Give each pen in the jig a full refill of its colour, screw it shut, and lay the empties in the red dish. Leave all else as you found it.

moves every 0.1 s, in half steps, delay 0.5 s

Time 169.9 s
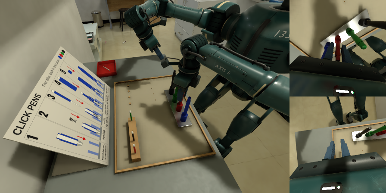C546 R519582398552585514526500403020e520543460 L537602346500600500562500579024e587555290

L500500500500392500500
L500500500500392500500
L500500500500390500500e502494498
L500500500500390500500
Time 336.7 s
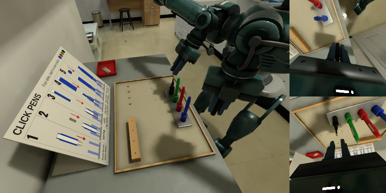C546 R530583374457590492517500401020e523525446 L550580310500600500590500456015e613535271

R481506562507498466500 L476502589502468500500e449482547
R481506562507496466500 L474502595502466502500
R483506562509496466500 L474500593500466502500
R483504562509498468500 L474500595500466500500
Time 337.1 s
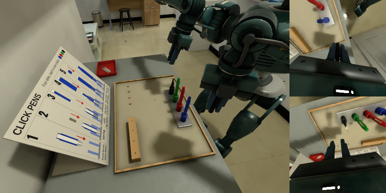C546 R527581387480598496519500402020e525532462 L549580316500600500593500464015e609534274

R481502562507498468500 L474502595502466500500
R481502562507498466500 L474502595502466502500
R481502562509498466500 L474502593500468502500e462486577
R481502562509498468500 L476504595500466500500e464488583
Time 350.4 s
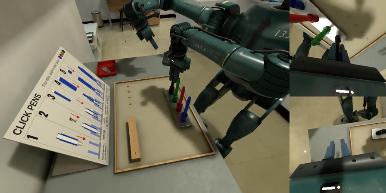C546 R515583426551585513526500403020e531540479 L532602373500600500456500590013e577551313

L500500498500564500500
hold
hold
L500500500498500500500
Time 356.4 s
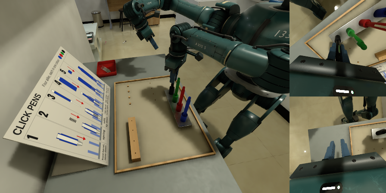C546 R515583426551585513526500403020e531540479 L532602373500600500433500425013e577547313

L500500498498610500500
L498500498498608500500
L498500498498608500500e500502500
L500500498498608500500
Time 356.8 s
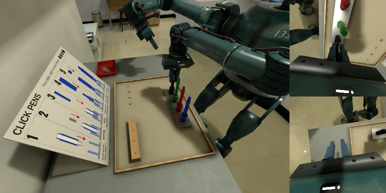C546 R515583426551585513526500403020e531540479 L533602373500600500400500498013e577549313

L500500498498608500500
L498500498500608500500
L498500500500610500500e500500500
L500500500498610500500
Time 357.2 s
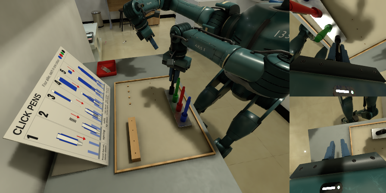C546 R515583426551585513526500403020e531540479 L532602373500600500439500579013e577550313

L500500500498602502500
L500500498500564500500
L500500498500522500500
hold
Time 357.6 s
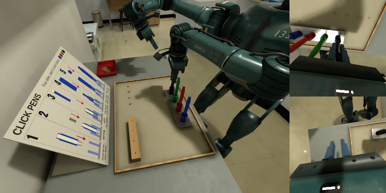C546 R515583426551585513526500403020e531540479 L532602373500600500506500600013e577552313

hold
L498500500500454500515
L498500500500408500511e500494502
L500500500500392500500
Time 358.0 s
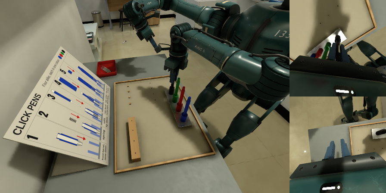C546 R515583426551585513526500403020e531540479 L532602373500600500567500574013e577552313

L502500500500390500500e500488502
L500500500500390500500
L500500500500390500500
L500500500500390500500
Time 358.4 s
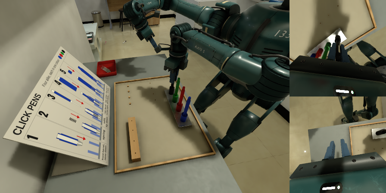C546 R515583426551585513526500403020e531540479 L532602373500600501558500581014e577552312

L500500500500392500500e500492502
L500500502500392500500
L502500502500390500500
L502500500500390500500e500490502
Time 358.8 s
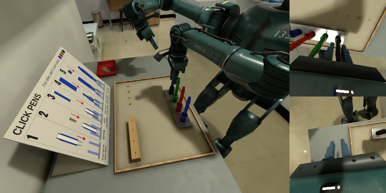C546 R515583426551585513526500403020e531541479 L532602373500600500470500595024e577550313

L500500498500392500500
L498500500500392500500
L500500500500390500500
L500500500500390500500e502490500
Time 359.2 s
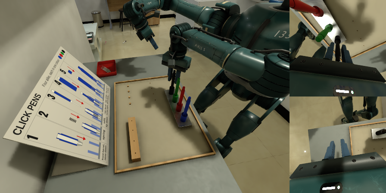C546 R515583426551585513526500403020e531540479 L532602373500600500415500552024e577549313

L500500500500400500500
L500500500500438500500
hold
L500500500500496502500
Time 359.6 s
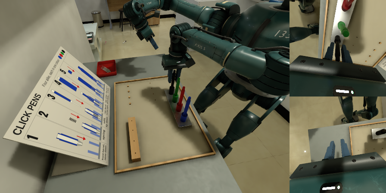C546 R515583426551585513526500403020e531540479 L532602373500600500404500473024e577548313

hold
hold
L500500500500506500485
L500498500500518498500
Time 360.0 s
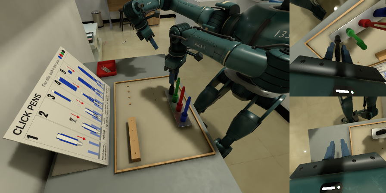C546 R515583426551585513526500403020e531540479 L532602373501600499443500418024e577547313

L500500500500552498500
L500500500500586500500e500504498
L500500500500602500500
L500500500500606500495
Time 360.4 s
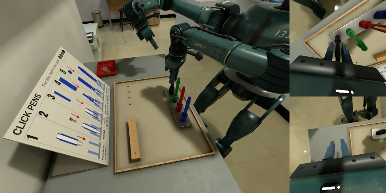C546 R515583426551585513526500403020e531540479 L532602373500600499444500417024e577547313

L500500500500606500504e498504502
L500500500500604500500
L500500500500604500500
L500500500500604500500e498504502
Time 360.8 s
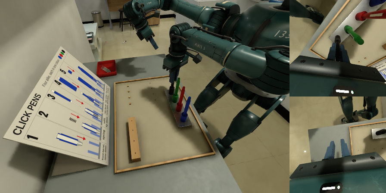C546 R515583426551585513526500403020e531540479 L533602373501600500418500443013e577548313

L500500500500606500500
L500500500500600500500
L500500500500584500500
L500500500498566500500e502498498
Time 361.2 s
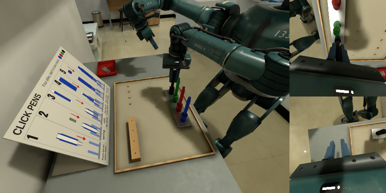C546 R515583426551585513526500403020e531540479 L532602373500600500402500519013e577549313

L500500500498560500500
L500500498500556500500
L500500498500542500500
L500500498498526500500
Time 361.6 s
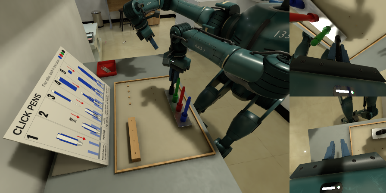C546 R515583426551585513526500403020e531540479 L532602373500600500444500583013e577551313

L500500500500496500500
hold
hold
hold
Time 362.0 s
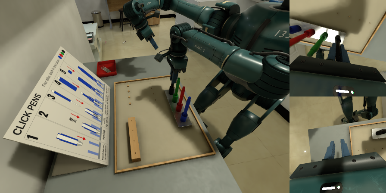C546 R515583426551585513526500403020e531540479 L532602373500600500487500599013e577551313

hold
R500500500500500500520 L500500500500500500527
hold
hold
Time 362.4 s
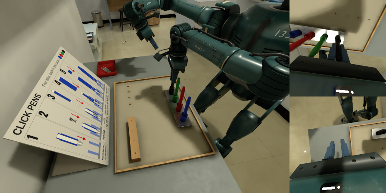C546 R515583426551585513526500403020e531540479 L532602373500600500492500600013e577551313

hold
hold
hold
L500496500
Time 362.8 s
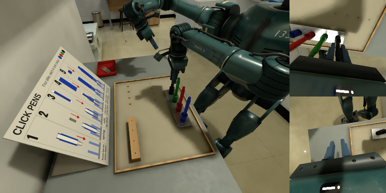C546 R515583426551585513526500403025e531540479 L532602373500600500491500600023e577551313

L500472500
L500446500
L502424500
L504412496500498500500
L516418478500492500500e514454484
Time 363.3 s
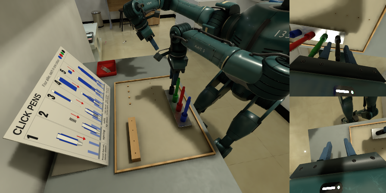C546 R515583426551585513526500403040e531540479 L532602373500600500491500600040e577551313

L527432455500484500500e523456460
L539452437500478500500e537454437
L544466427500474500500e544462425
L546472423500472498500e546476425
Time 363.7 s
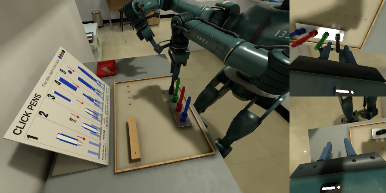C546 R515583426551585513526500403040e531540479 L532592373500600500491500600040e577546313

L546474423500472498500
L539478437500476500500
L529484453500482500500e537484459
L517492474500490498500e524484480
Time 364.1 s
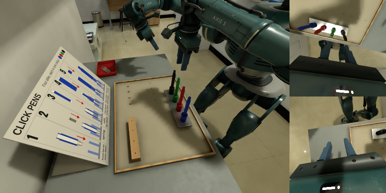C546 R515583426551585513526500403040e531540479 L538577365499600500481500598040e582536305

hold
hold
hold
hold
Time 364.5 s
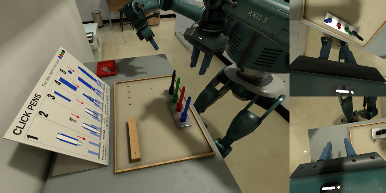C546 R515583426551585513526500403040e531540479 L548571349499600500461499592040e592533290

hold
hold
hold
hold
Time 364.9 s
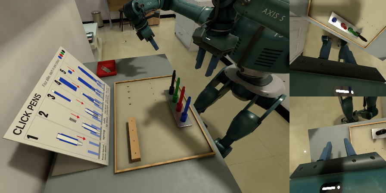C546 R515583426551585513526500403040e531540479 L550570346500600500457499590040e595531288

hold
hold
hold
hold
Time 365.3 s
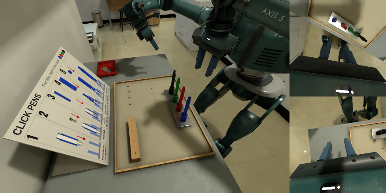C546 R515583426551585513526500403040e531540479 L550570346500600500457500590040e595531288

hold
hold
hold
hold
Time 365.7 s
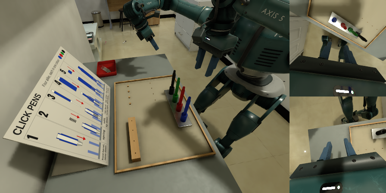C546 R515583426551585513526500403040e531540479 L550570346500600500457500590040e595531288

done
